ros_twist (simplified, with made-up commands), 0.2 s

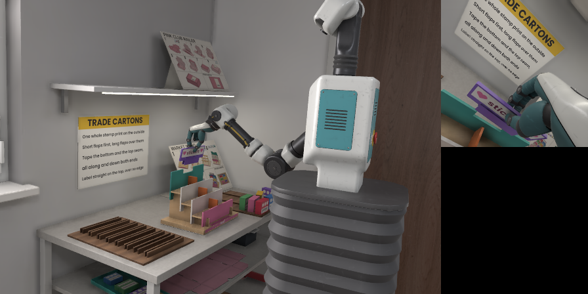R 632 -346 307, 24 -5 -97, 97 -6 25, 1, tips 16 38 124, 23 55 125, 7 53 125, -10 43 56, -22 42 51. Base. Camera -170 1167 575, 40 -90 -15, -91 -42 6

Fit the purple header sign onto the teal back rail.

twist: {linear: {x: 0.010, y: -0.002, z: -0.031}, angular: {x: 0.01, y: -0.02, z: 0.00}}
gripper: {position: 0.000}
thumb: {thumb_x: 0.000, thumb_y: 0.000, thumb_z: 0.000}
index: {index_x: 0.000, index_y: 0.000, index_z: 0.000}
middle: {middle_x: 0.000, middle_y: 0.000, middle_z: 0.000}
ring: {ring_x: 0.000, ring_y: 0.000, ring_z: 0.000}
little: {little_x: 0.000, little_y: 0.000, little_z: 0.000}
cmd_vel: {linear: {x: 0.000, y: 0.000}, angular: {z: 0.00}}
